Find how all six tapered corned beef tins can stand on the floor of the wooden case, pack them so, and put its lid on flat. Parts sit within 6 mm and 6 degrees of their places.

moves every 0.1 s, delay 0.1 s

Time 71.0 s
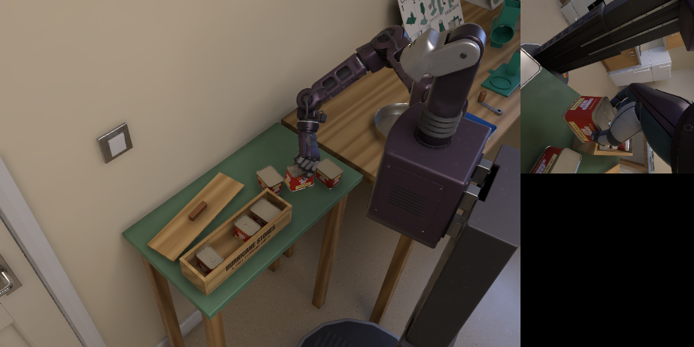C547 R528754488457589483539501408028t513511605i512566605m505538553r491534548l482534544e587674525

R463499460499530502500
R464500460499530502500
R464499459499530502500t499522496r500501499
R463498459500530502500e423468465
R461499459501530502500e430483459
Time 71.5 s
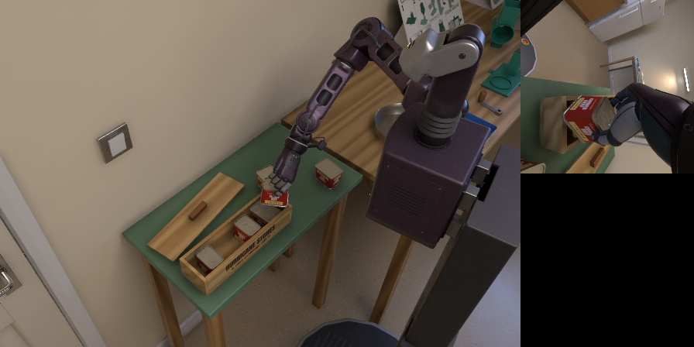C547 R509752469452587506487499401028t513511604i512566605m505538553r491535547l482535543e566665520

R460502459503530502500e442503459
R458501456502529502500e451517459
R459501456502526502500e459525462
R463502459501520501500e470530466
R470503466501513501500e480528474
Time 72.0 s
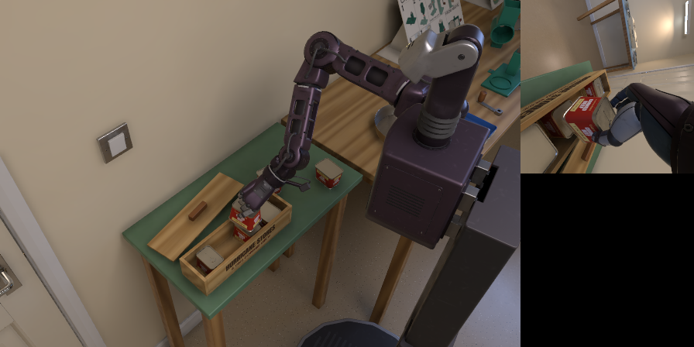C547 R489752449458586530441500419028t512511605i512566605m505538553r492536547l482535543e538666500

R478504476501507501500e489524483
R487505485e495520490
R495503493500500500500
hold
hold
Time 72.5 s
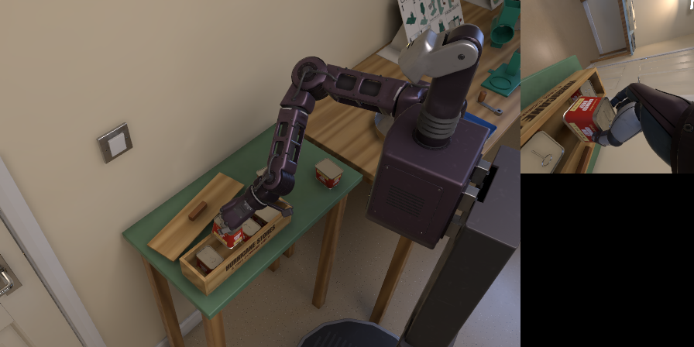C547 R479754439462585536431500427028t512511605i512566605m505538553r492536547l482535543e532676491

hold
hold
hold
hold
hold
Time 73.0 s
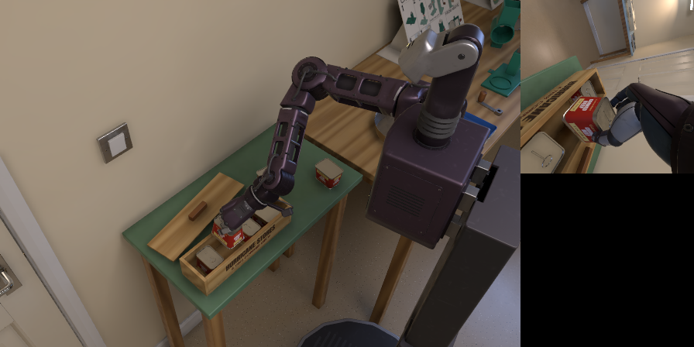C547 R480754439462586536432500427028t512511605i512566605m505538553r492536547l482535543e532676491

R501499499
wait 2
R501502499
R502505498501500500500e503510502
R503507497e504515502
R503508497e504516501
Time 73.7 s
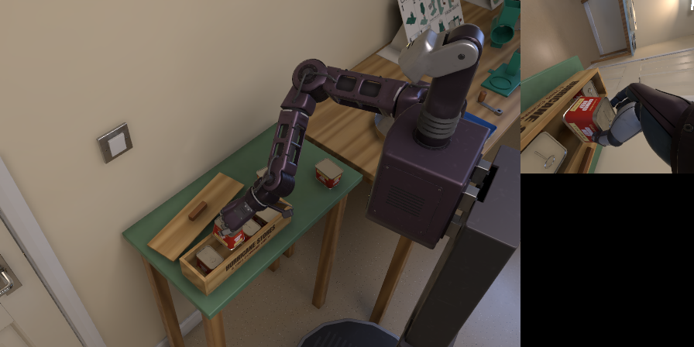C547 R480756439462585536432501427028t512511605i512566605m505538553r492536547l482535543e533678492

R502508497500500500500e504514501
R501509498499500499500e505514502
R500514500498500498500e507517503
R499518501496500497500e509521503
R499520503496500496500e511523503
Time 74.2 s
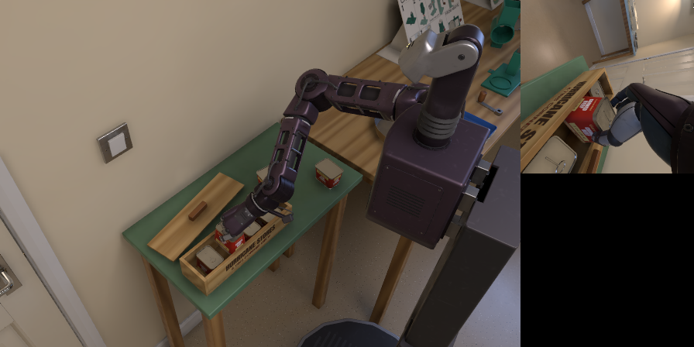C547 R480762439464587535432501427028t512511605i512566605m505538553r492536547l482535543e535686493

R501518505497500497500e513522505
R507512509498500498500e516517510
R513505513e517510514
R517500515
R517499516
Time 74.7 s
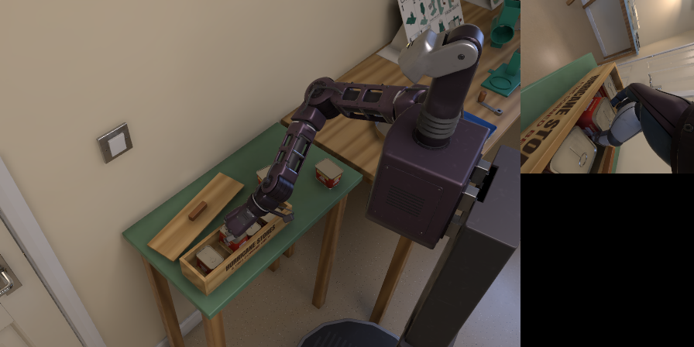C547 R483768443468590531432500427028t512511605i512566605m505538553r492536547l482535543e542695496

R516499515
R514499512
R510500509
R506500505
hold
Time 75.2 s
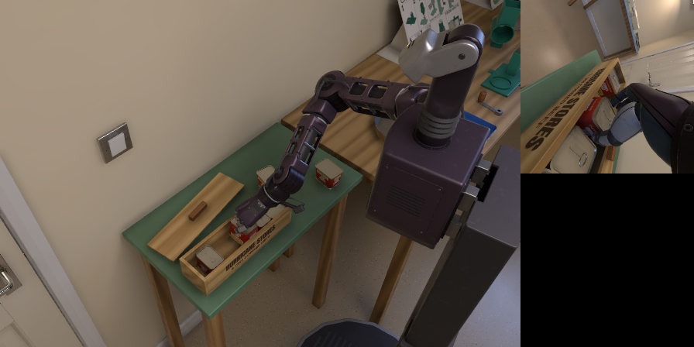C547 R490768450468590531432500427028t512511605i511566605m505538553r492536547l482535543e549695503

R498499496
R489499487
R479499476
R472499469e471500471
R470499466
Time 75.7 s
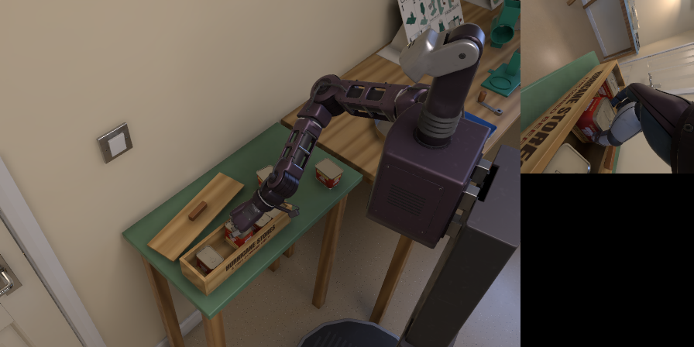C547 R483769443468590531432501427028t512511605i512566605m505538553r492536547l482535543e543696497

R474498470
R480498476
R486498483
R491498488
R495499493
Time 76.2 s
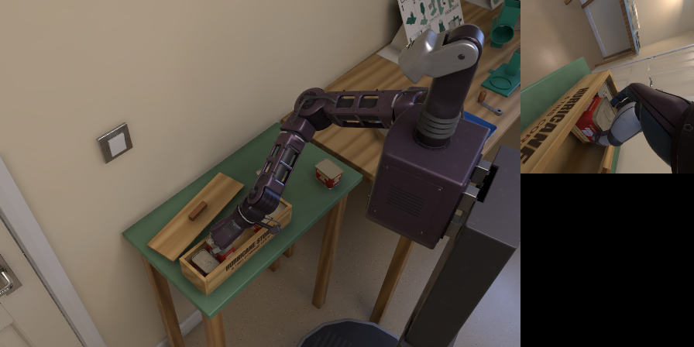C547 R473768433468590531432501427028t512511605i512566605m505538553r492536547l482535543e535696487

R499499497
R506499505
R513499512
R518503518e512499519
R519506519
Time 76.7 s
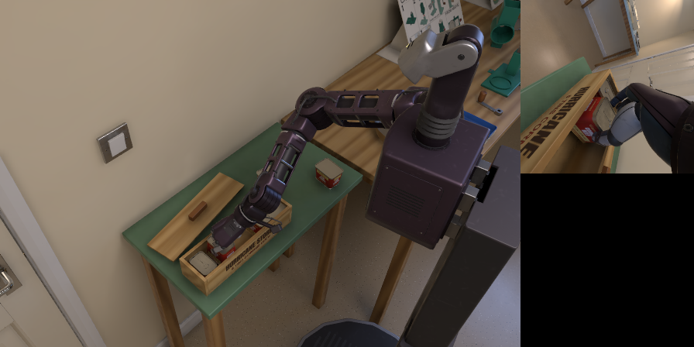C547 R475768435468590531432501427028t512511605i512566605m505538553r492536547l482535543e536696488

R516510515
R511513509
R506511504
R502508501
hold
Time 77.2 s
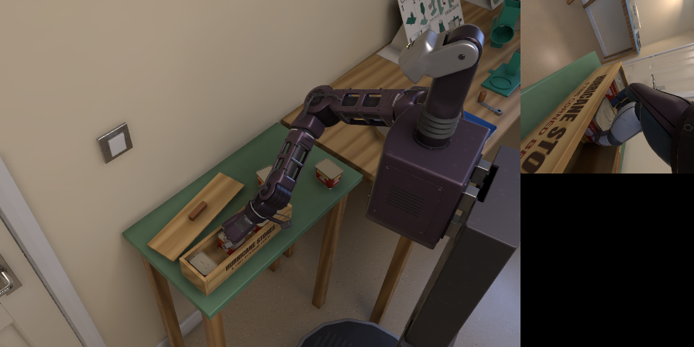C547 R481774441468590531432500427028t512511605i512566605m505538553r492536547l482535543e542699493

hold
R501499499
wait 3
R500501499t500512499i502489499
Rt499500500i500499500
Rt500498500i500502500
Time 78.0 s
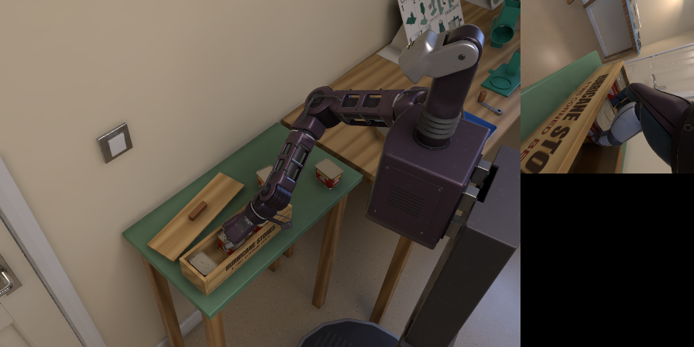C547 R481774441468590531432500427029t511510605i512566605m505538553r492536547l482535543e542700493

Rt501496500i500504500
Rt501491500i500510500m500499502r500500501l500500501
R500499499t501485499i500516499m500500505r500498505l501498502
R501490501t501489500i501512500m500500505r500499504l500498504
R503480504t501495500i501506500m500500505r500498504l500499503
R507473514500502500500m500500505r500500504l500500502
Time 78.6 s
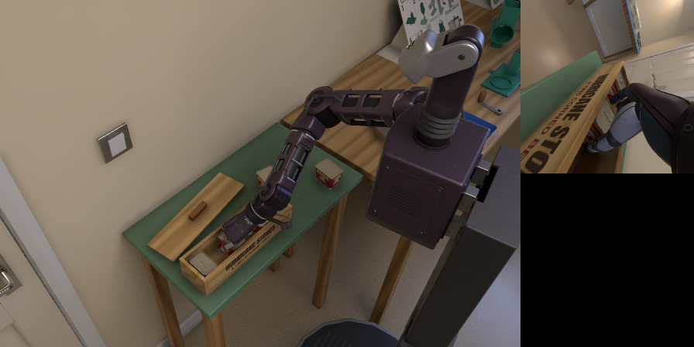C547 R481773441468590531432501427051t512496604i512582605m505537557r492534550l482533545e542699494

R512472525500503500500i500499500m500499504r500500504l500501503
R518477539501505500500e523478532
R522485548501506501500m500500501l500500501e531480534
R525492553501506501500l500500501e538486533
R525497554501507500500e542491530
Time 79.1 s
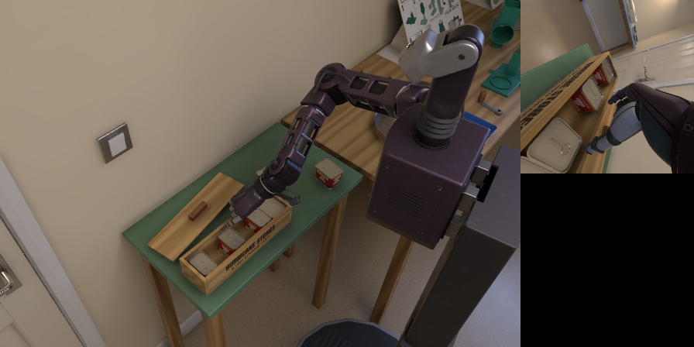C547 R489762459469589534427500432051t513496605i512583605m505536562r492534555l482533549e555688510

R525500553501507500500e543492526
R525500553501507501500e543491522
R525502553501506501500
R524504551501506500500l501499501
R521509545500505500500
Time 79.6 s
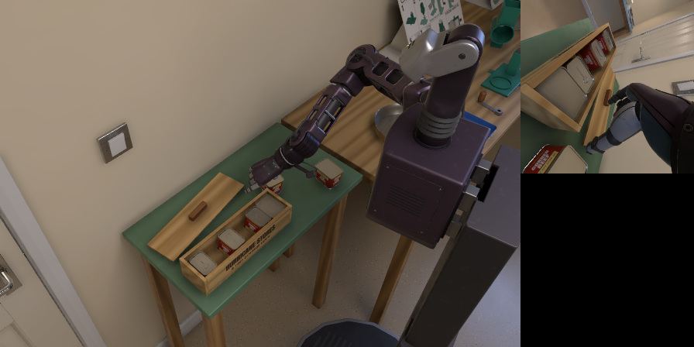C547 R501761484472588537420500440051t513496605i512583605m505537562r492534555l482534549e572685520

R517513537500503500500
R510515523
R505515512501501500500
R502510504
R501504500
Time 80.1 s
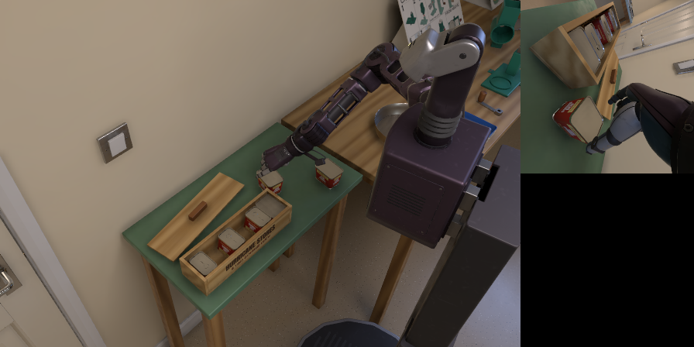C547 R508768500474588539417500444051t513496605i512583605m505537562r492534555l482533550e584687522

hold
hold
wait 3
R498499499
hold
hold
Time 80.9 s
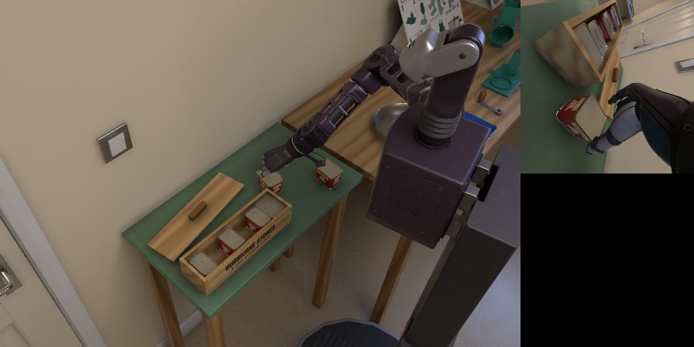C547 R508769501474588539417500444051t513496605i512583605m505537562r492534555l482533550e584687522

hold
R501507498t500504500i500494500
R501514498
R501514499t500504500i500495500
R500509499t500503500i500495500
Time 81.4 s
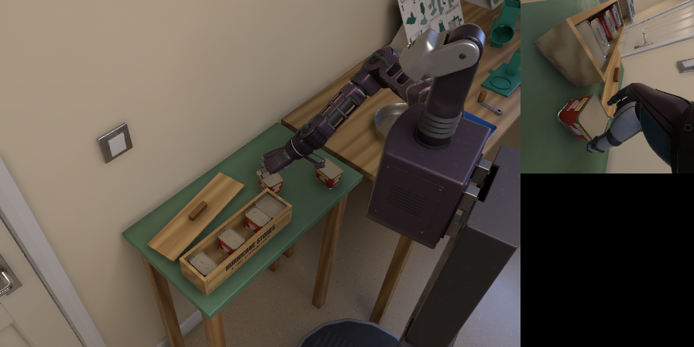C547 R508771500474588539417500444046t513499605i512578605m505537562r492534555l482533550e583690521

R500504499500500500500t500504500i500495500
Ri500495500
Rt500503500i500495500
Rt500503500i500499500
Rt500503500
Ri500495500
Rt500511500i501485499m500500498r500500498l500500498
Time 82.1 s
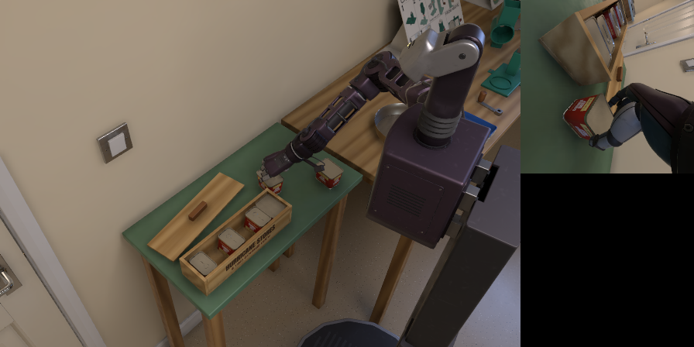C547 R508774501474588539417500444037t513505605i512572605m505537562r492534555l482533550e583692521

Rt501519499i502477497m500500497
Rt501520499r500500498l501500498
Rt501523497i502478496m500500497r500500498l501500498
Rr500500498
Rm500500497r500500498l500500498
Rr500500498l500500498
R500494499
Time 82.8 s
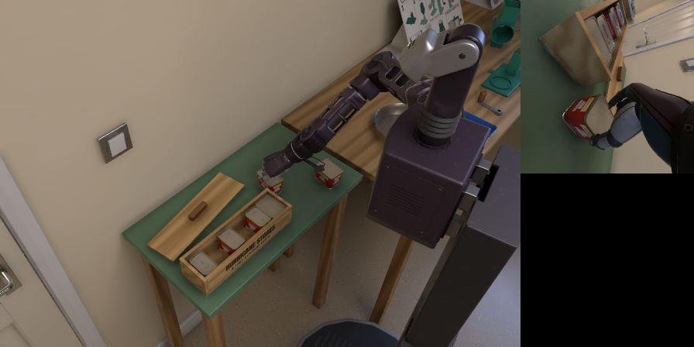C547 R508774501474588539417500444035t513505605i512569605m505537557r492534551l483533546e583692521

R500486499t501522498m500500498r500500498l500500498
R499474500500499500500
R500463499e501469508
R499453497500498500500m500501498r500501498l500501499e501462508
R499446495500497500500e502455507
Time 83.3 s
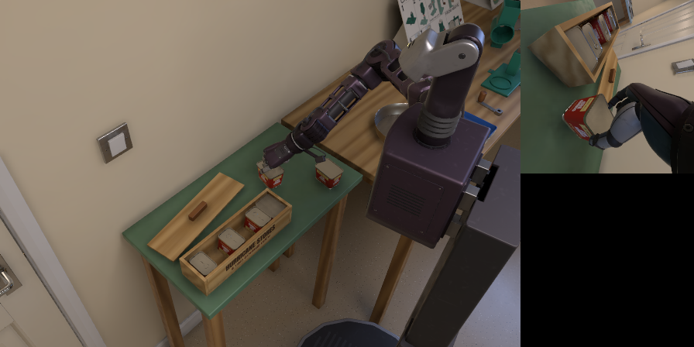C547 R508763501473588539418500443035t513505605i512569605m505537555r492534549l482533544e584684523

R494448486500496500500
R486457471500496500500
R478473456500496500500
R474487449501496500500
R472496446500495500500
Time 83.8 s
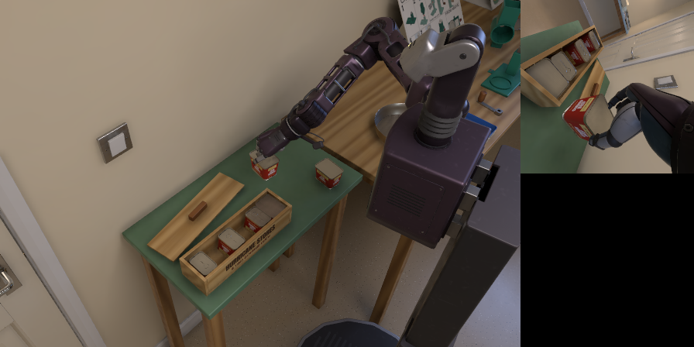C547 R501743488471588537421500438036t513505605i512569605m505538553r492535548l482534544e578668523

R472499446500495500500e450505480
R473499446500495500500
R473499446500496500500
R474499445500496500500
R474499445500496500500e457505466
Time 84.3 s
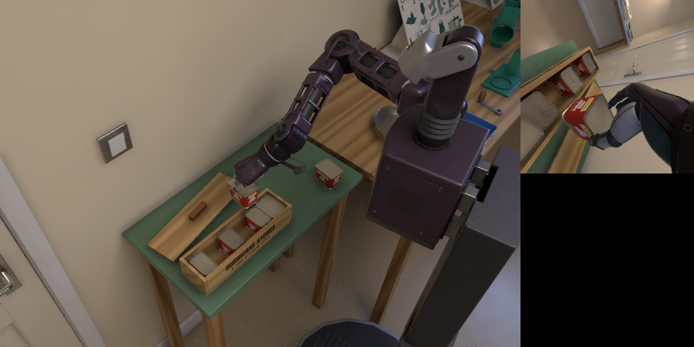C547 R487743462469588535426501432036t513505605i512569605m505538553r492535548l482534544e554671513

R473499445500496501500e459503463
R473500446500496501500
R477507451
R482515462500498500500
R488520474500498500500t499522498r499501499l500501499
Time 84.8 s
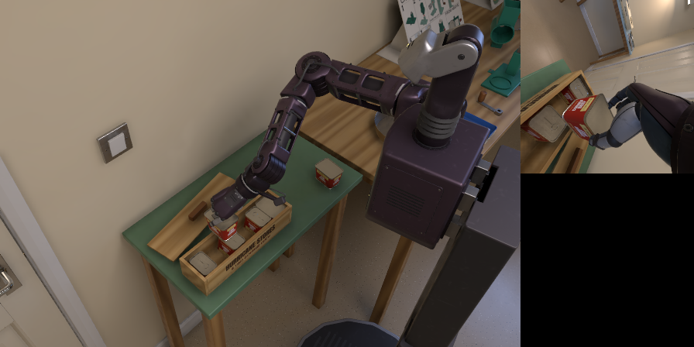C547 R474745436467588533431501428036t513505605i512569605m505538553r492535548l482534544e534675494

R494520487
R499514495
R501507498
R501501499
hold
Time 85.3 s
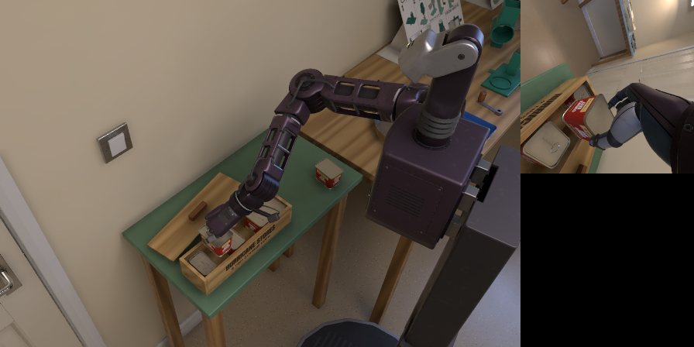C547 R472752431466588533432501427036t512505605i512569605m505538553r491536547l482535543e531682487

hold
hold
hold
hold
R502499499
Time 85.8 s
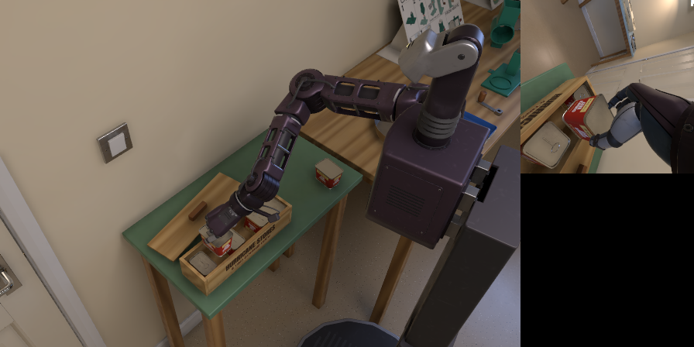C547 R472752431466588532432501427036t512505605i512569605m505538553r491536547l482535543e531683487

hold
hold
hold
R500501499499501500500
R500504498
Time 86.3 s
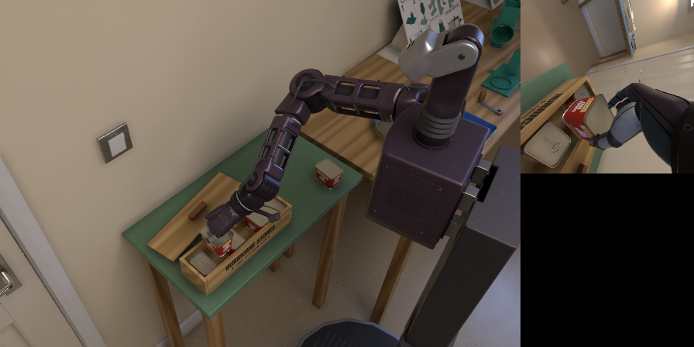C547 R472752432466588532432500427036t512505605i512569605m505538553r491536547l482535543e531683488

R500510498
R501516498
R501522498e502516495
R501524499e502517494
R501523499t501523498r500501500e502516494
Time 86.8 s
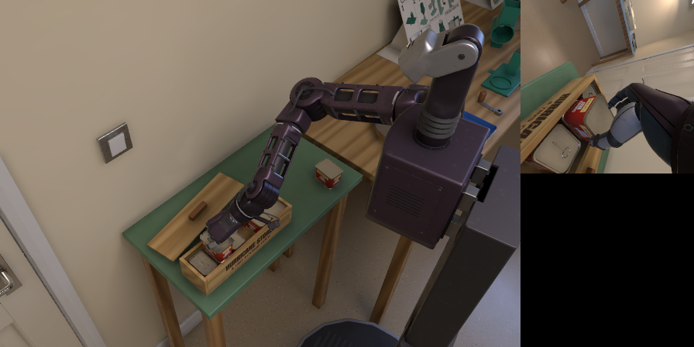C547 R472760431466589532431500428036t512505605i512569605m505538553r491536547l482535543e532688486

R501519499e503515495
R501514499e502511496
R501510499e502507498
R501506499e501505498
Re501503499
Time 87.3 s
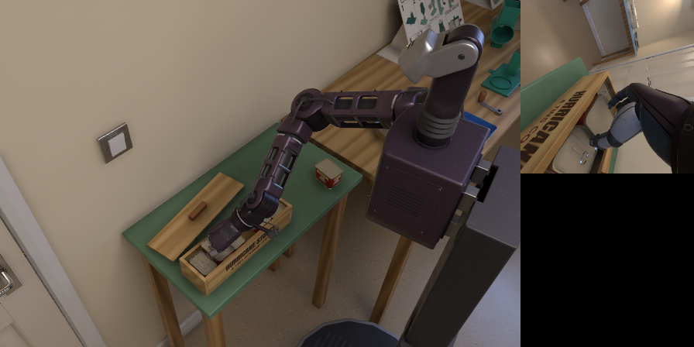C547 R472769431466589532431500428036t512505605i512569605m505538553r491536547l482535543e533694484

R500500499
R500499499
hold
hold
hold
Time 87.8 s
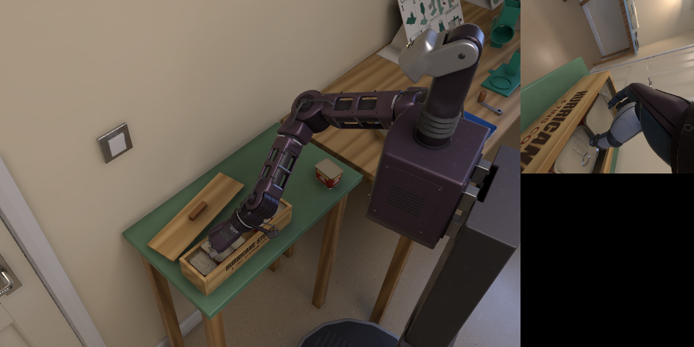C547 R472769431466589532431500428036t512505605i512569605m505538553r491536547l482535543e533695484

R501500499t500511500i501489499
Rt501500500i500499500
R501500499t500498500i500502500
Rt500496500i500504500
Rt500491500i500513500m500499502r500500501l500500501
